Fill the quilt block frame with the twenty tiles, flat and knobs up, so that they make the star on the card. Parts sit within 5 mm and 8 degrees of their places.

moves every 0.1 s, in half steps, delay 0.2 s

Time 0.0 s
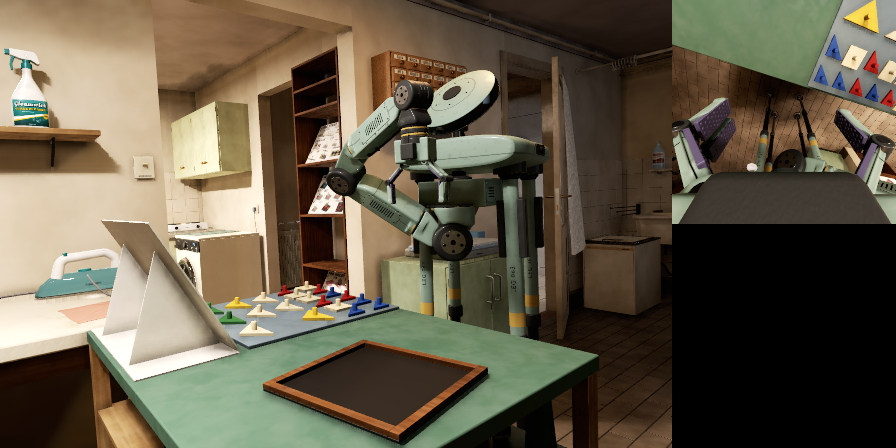C504 R545508515500600500419500558120e507487586

hold
B504503499
B515511497
B528520494
B537527492
B538528491
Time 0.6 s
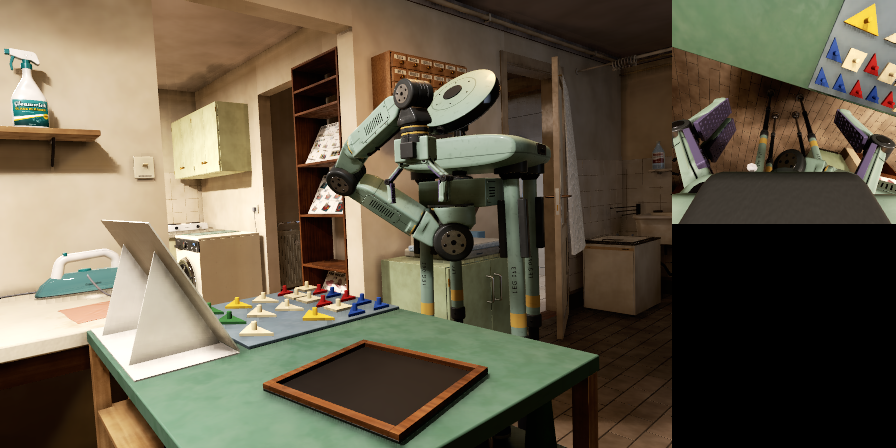C504 R545508512500600499419500559120e506487584

B532524493
B520515495
hold
hold
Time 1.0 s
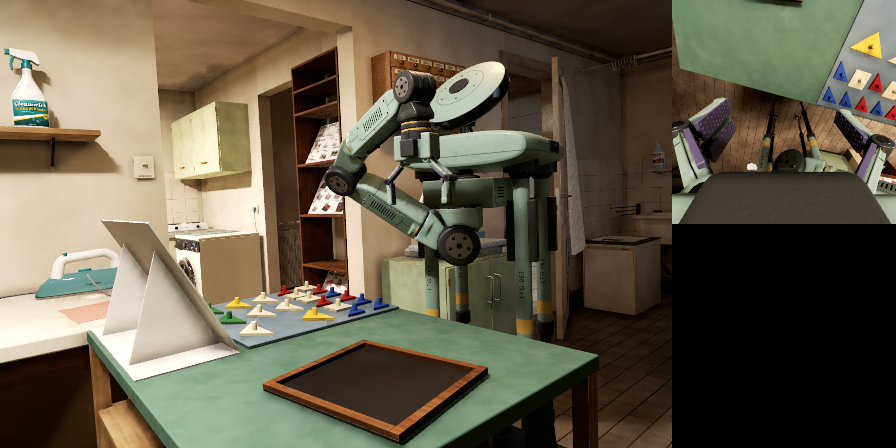C504 R542508494500600500420500560120e506487568

hold
hold
hold
hold
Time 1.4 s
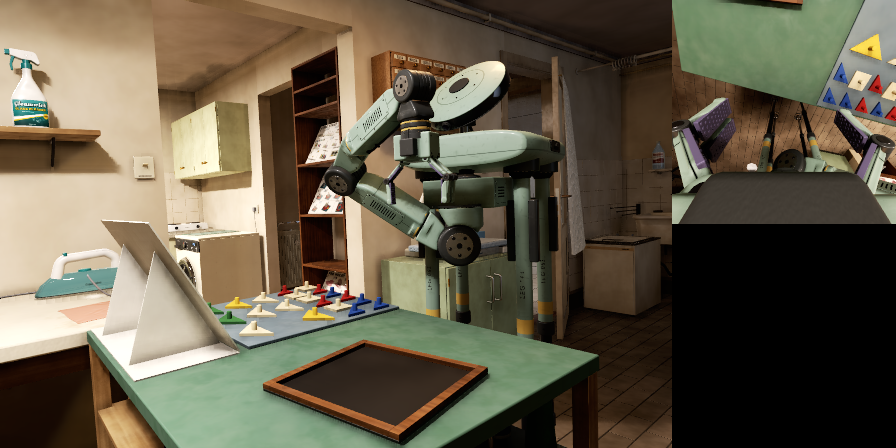C504 R542508494500600500420500561120e506487566

R483516515500506500460
R466536532500512500460
R445556549500518500460
R434570560500522500460e486562587
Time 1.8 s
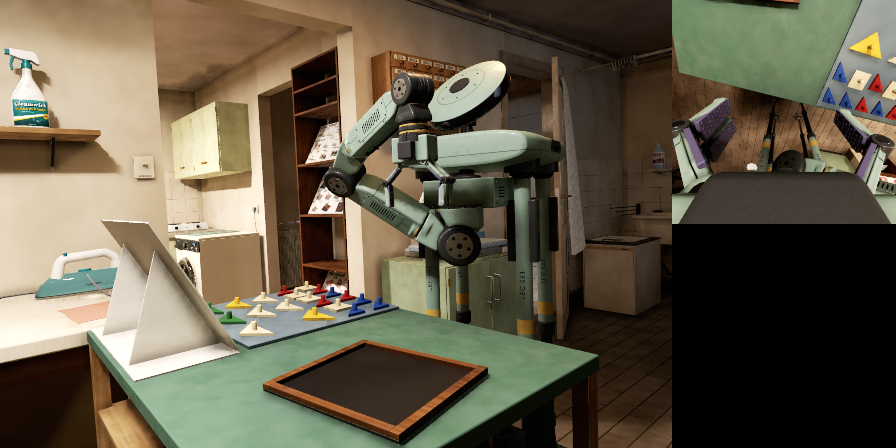C504 R540510496500600500422500563117e505488568

R426580567500524500460e501558604
R427578565500522500460e520542609
R429576566500522500460e540524612
R429576566502522501460e543526601
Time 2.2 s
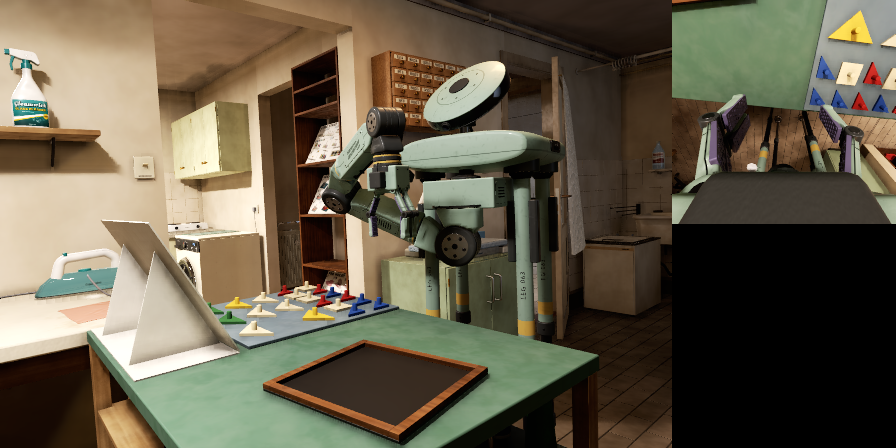C504 R526526509500600500433500574085e503500585

R426578567502522501460e551520592
R427578565500522500462e549526583
R428578568500522500500e541540572
R430576565500522500500e541532562
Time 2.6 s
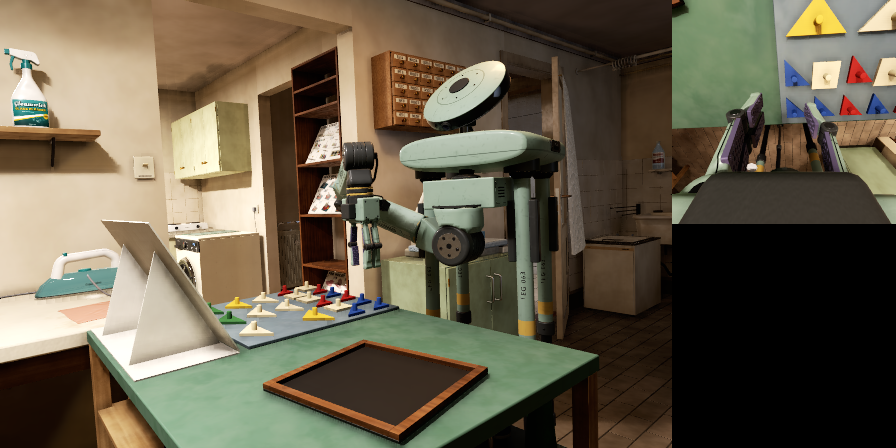C504 R511542522500600500446500584048e511506607

R444560550500518503500e540506543
R459544537500516503500e529498525
R478522519
R491506505
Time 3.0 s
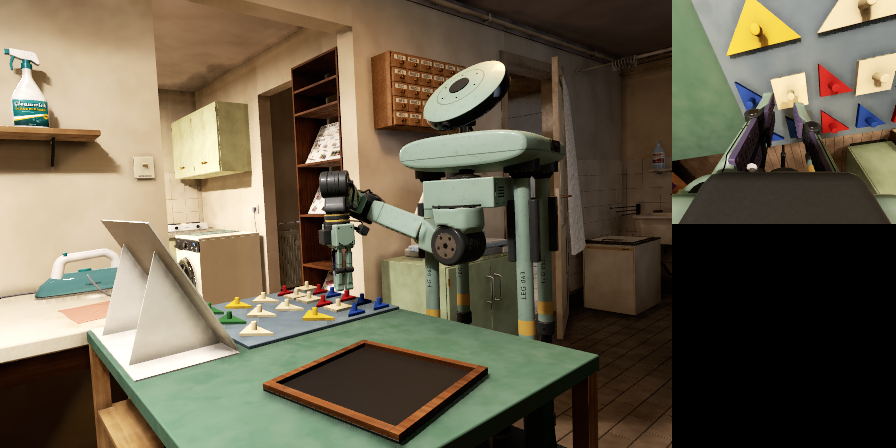C504 R497558536501600500460500592024e522512621

hold
hold
hold
hold
hold
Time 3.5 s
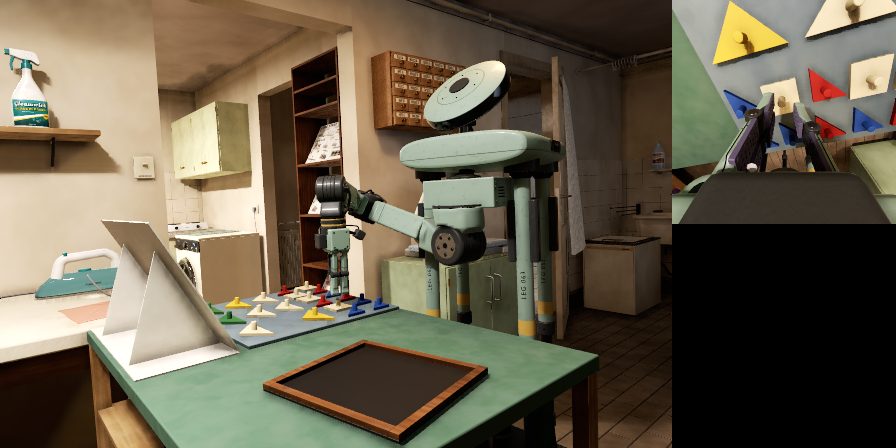C504 R496559536500600500461500592024e522512622

R500504497
R499508494
R501520496
R500530497500502500500
R500532500
R500526500500500500500
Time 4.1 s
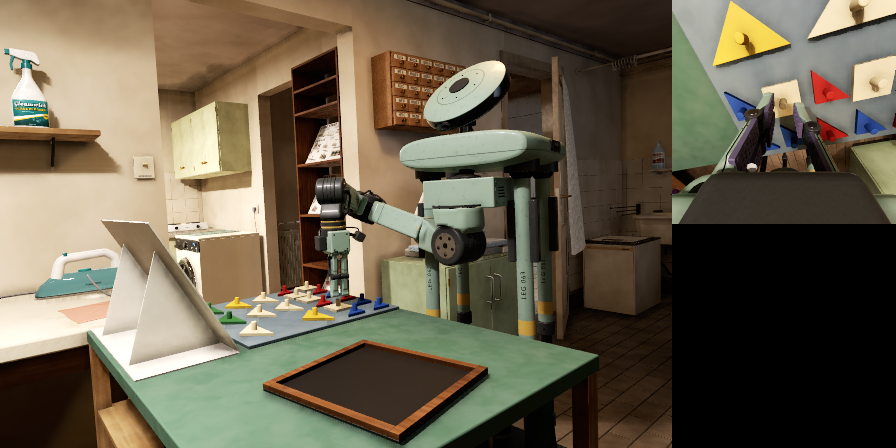C504 R496561536500600500461500592024e521513621

R500512500
hold
R500500500
hold
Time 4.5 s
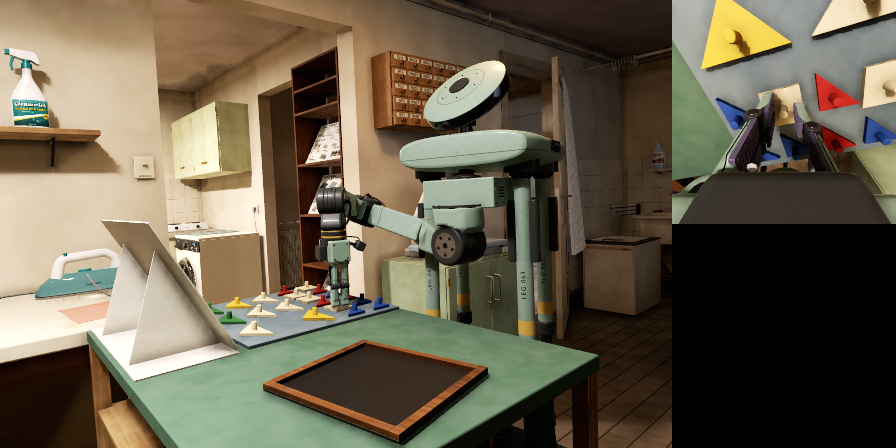C504 R496566535500600500461500592024e521515622

R500500500500500500476
hold
hold
hold
hold
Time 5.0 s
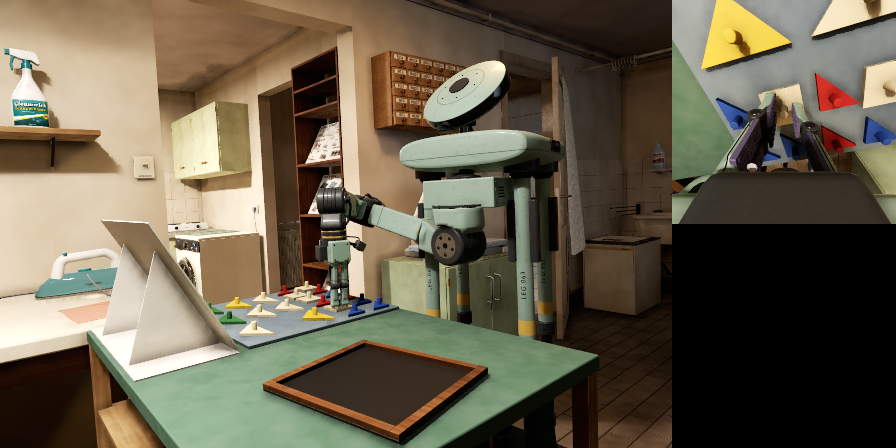C504 R496566535500600500461500592012e521515622

hold
hold
hold
R500498500
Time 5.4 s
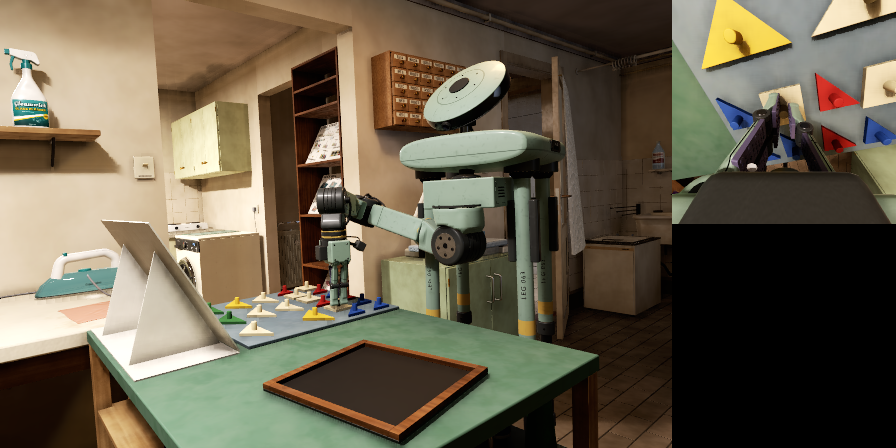C504 R496566535500600500461500592010e521515622

R500482500
R501464498
R503462490500498500500
R503470477500496500500
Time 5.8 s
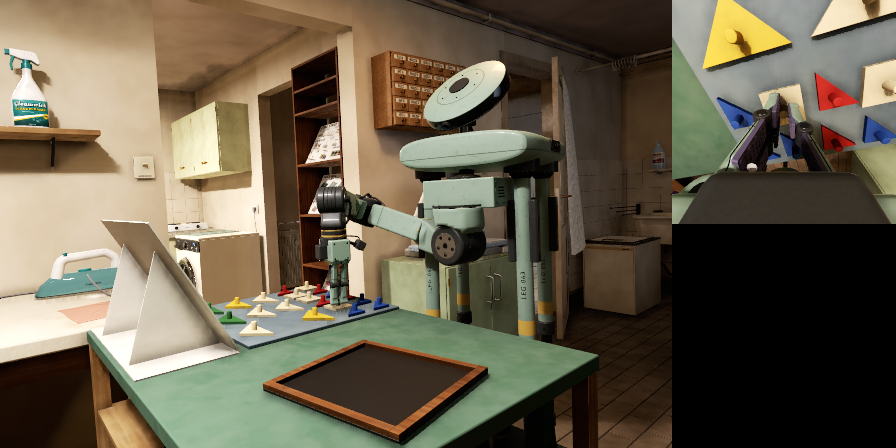C504 R496563535500600500461500592010e521513621

R507480452500494500500
R510486427500494500500
R517494399500494500500e446466416
R519498381500494500500
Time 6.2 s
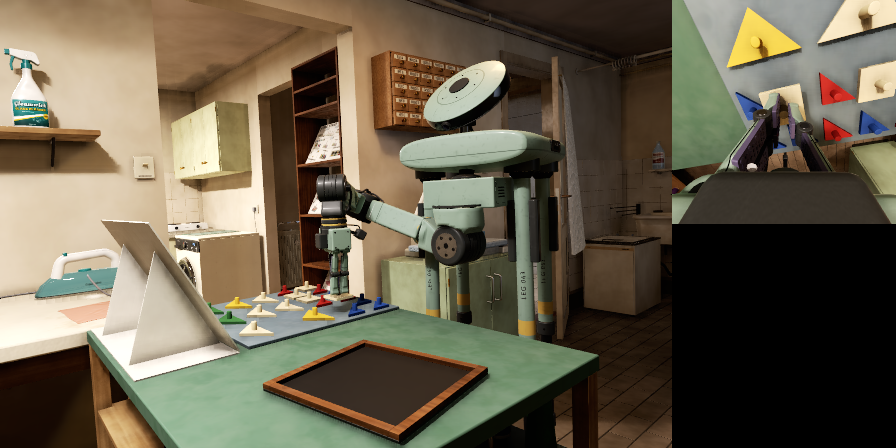C504 R496558530500600500459500591010e518511617

R520498369500494500500
R518498368497494500500e439498375
R519500371497492500500e443518373
R520502372497492500500e457512372
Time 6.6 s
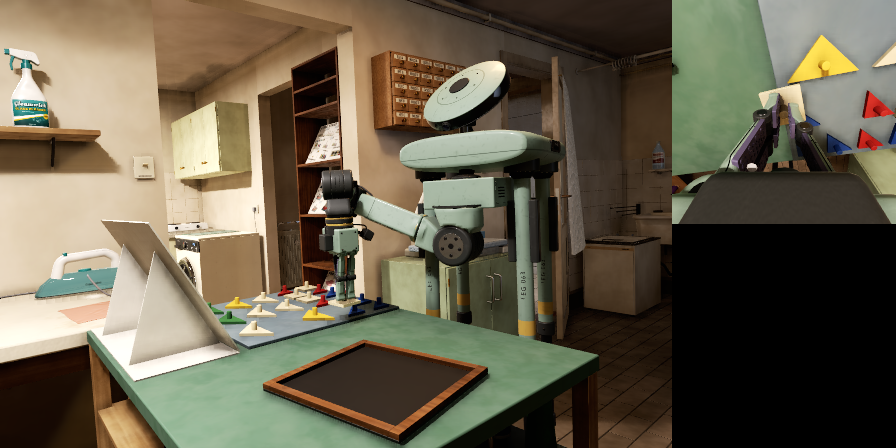C504 R500557506500600501455499589010e505504596

R521502370499494502500
R520500372499494502500
R518504378497494500500
R516508387497494500500
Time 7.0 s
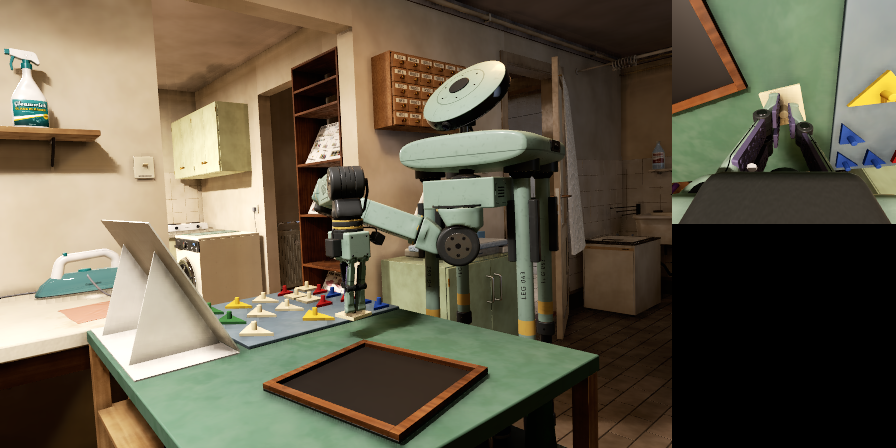C504 R504557479500600501450499587010e496505568

R513512414497494500500
R508512440
R502508471497498500500
R500502490499498502500
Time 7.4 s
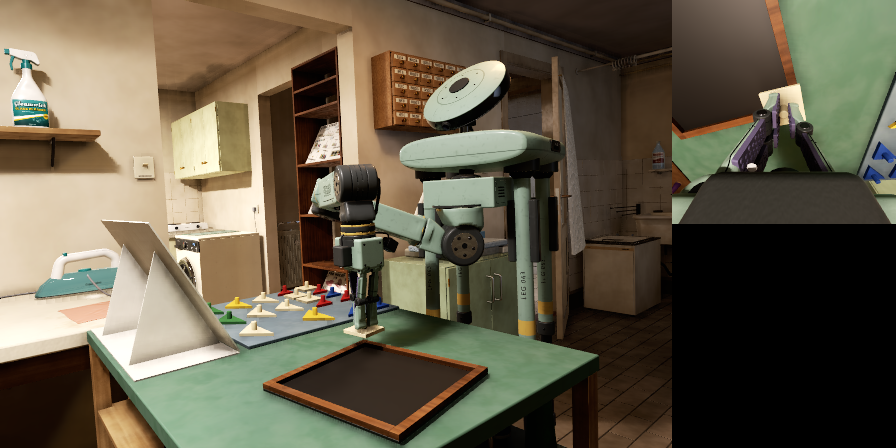C504 R508558456501600501447499585010e496506545

hold
hold
hold
hold
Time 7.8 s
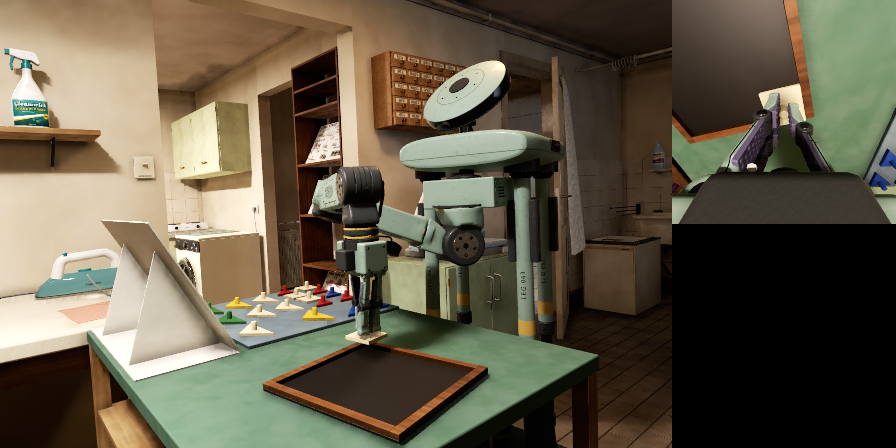C504 R508559452500600500445500584010e496506541

hold
R500510500
R500522500500498500500
R500526500
R500524500500498500500
R500520500
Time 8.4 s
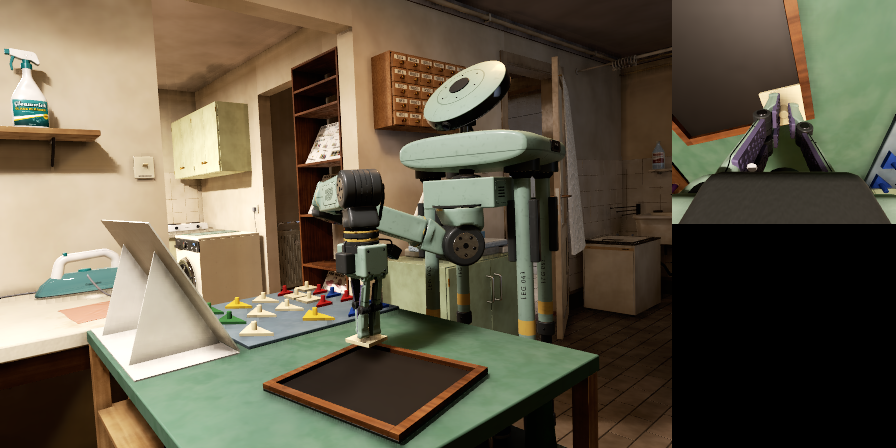C504 R508561452500600500445500584010e496507541

R500518500
R500512503
R501506506
R499502504
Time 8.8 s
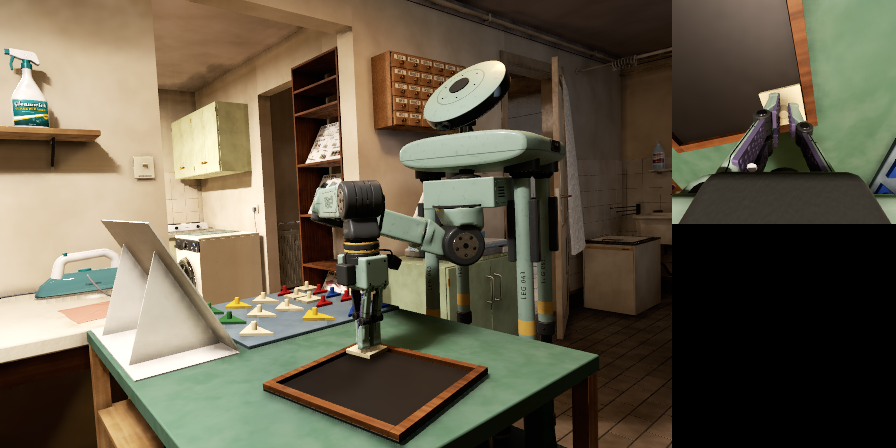C504 R508566452500600500444500583010e495509541

hold
R500502500
hold
R500502500500500500515
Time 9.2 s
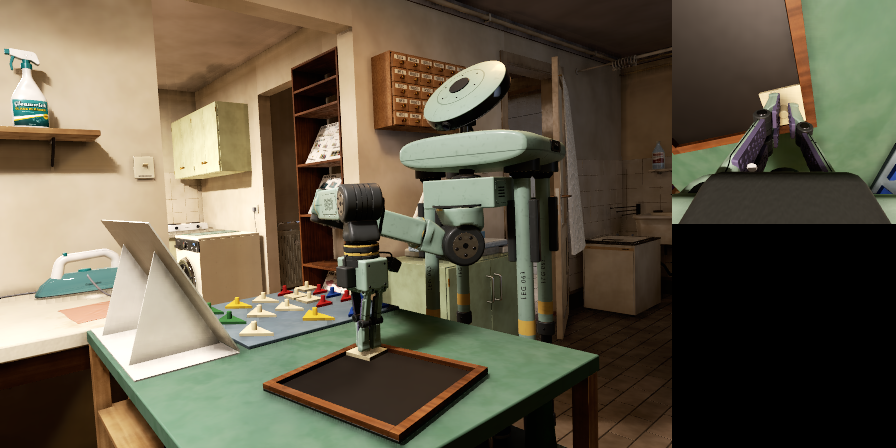C504 R508566453500600500444500583010e495510542

R500502500500500500514
hold
hold
R500496500
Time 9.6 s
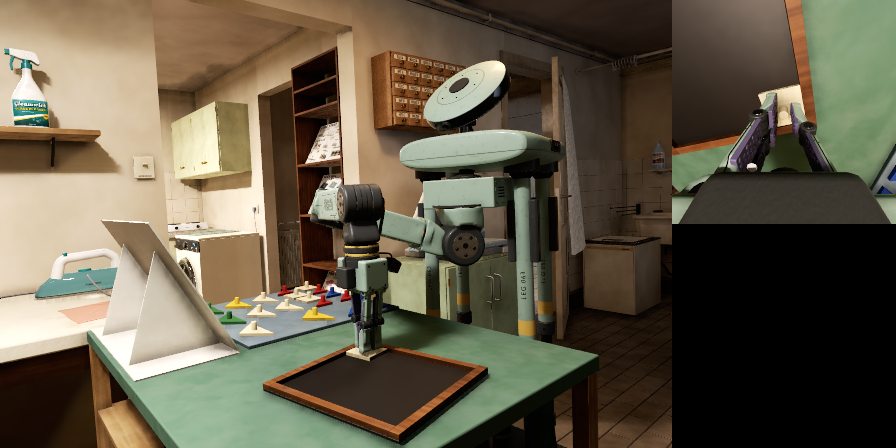C504 R508567453500600500444500583024e495510542

R500482500
R499466502
R498464509500504500500
R493472520500508500500
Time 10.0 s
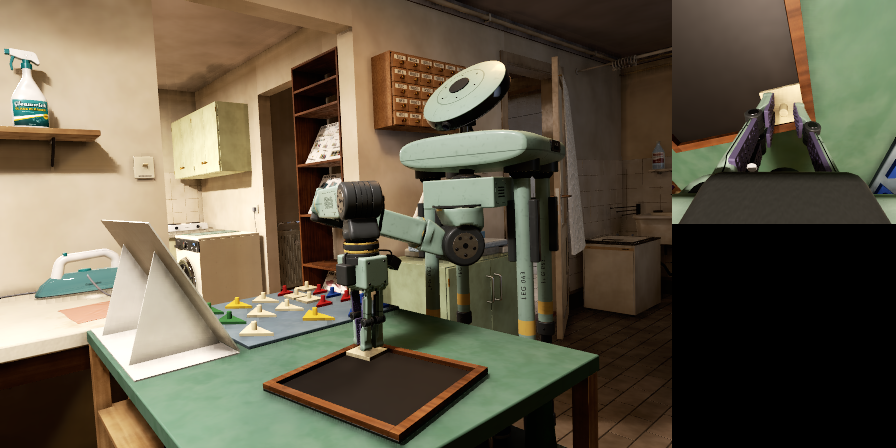C504 R508563453500600500444500583024e495508542

R486480542500512500500
R477488566500514500500
R468494591500514500500
R462498605501514498500
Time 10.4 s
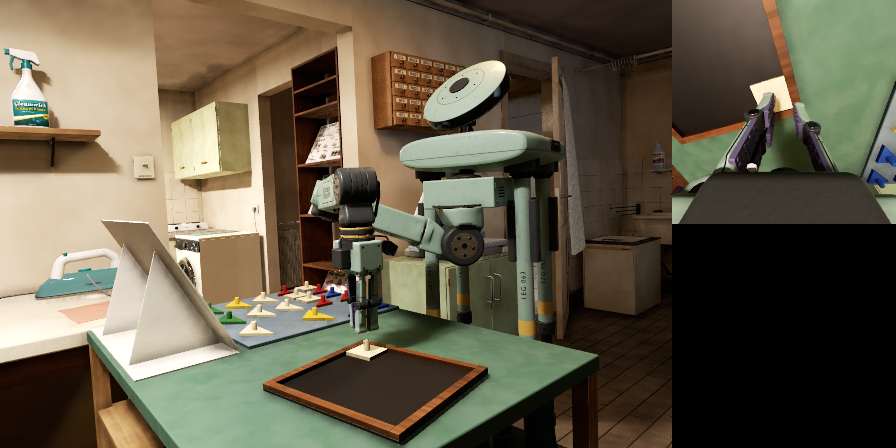C504 R505558462499600500451500587024e495506551

R460500615501516498500
R460500615501514498500e517500616
R460500615501514498500
R461500614503514500500
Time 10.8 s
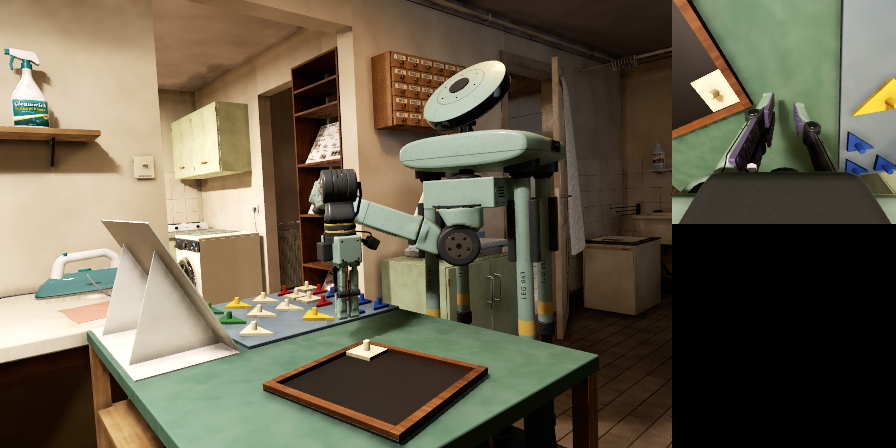C504 R498558482500600499460501591024e496506569

R458500617503516500500
R461500614500514500500
R461500614500514500500
R460500615503514500500
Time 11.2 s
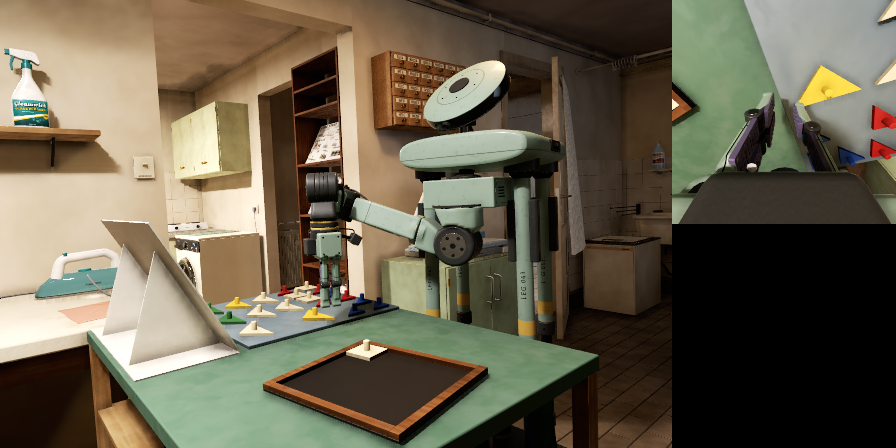C504 R490558506500600499470500595024e502508592

R458500614503514500500
R459500612501514498500e555512573
R459500612500516500500
R460500615502516501500
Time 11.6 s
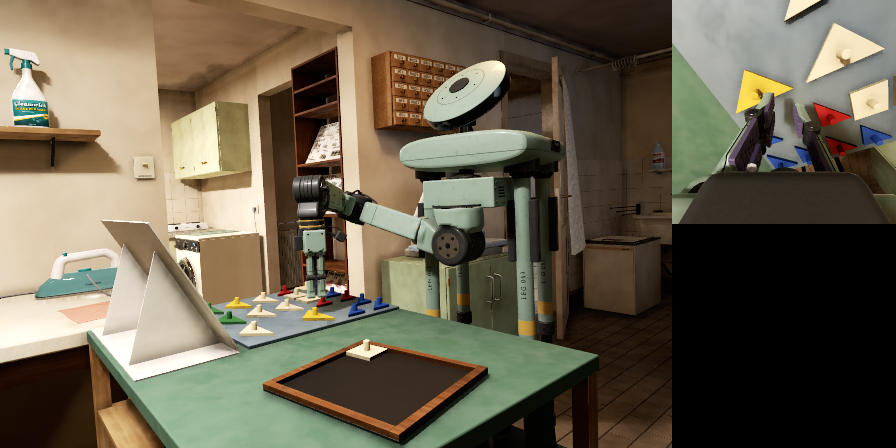C504 R481558530500600499479501598024e512512612

R461500614503514500500
R459502612503514500500e550506543
R462504605502514501500e554480534
R467506596502514501500e548480527
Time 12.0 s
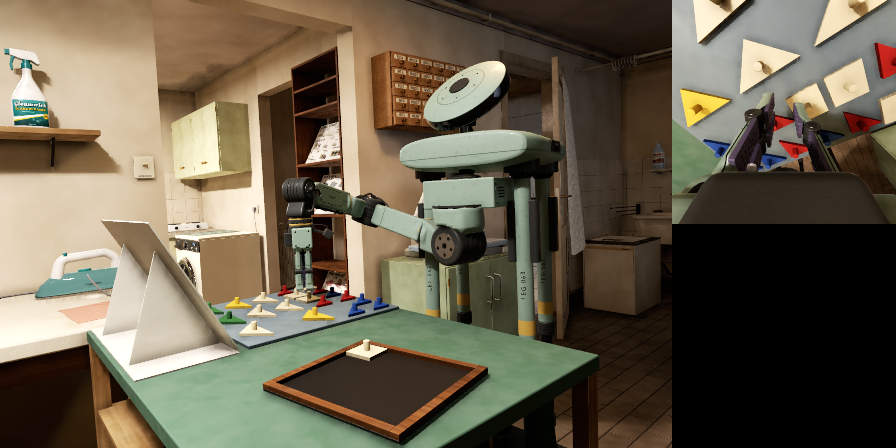C504 R473558555500600499490501600024e524515625

R473510578502514501500e534492518
R481512551500510500500
R491508525500506500500
R497502508
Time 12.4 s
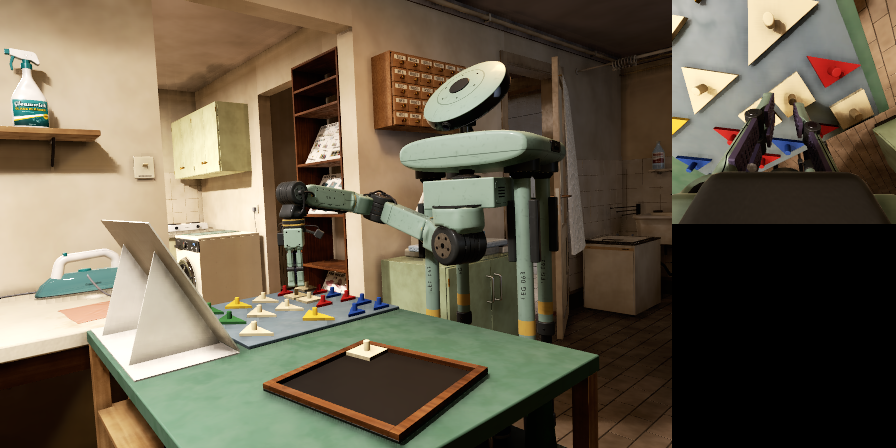C504 R467560573500600500500500600024e534513631

hold
hold
hold
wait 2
R500514497
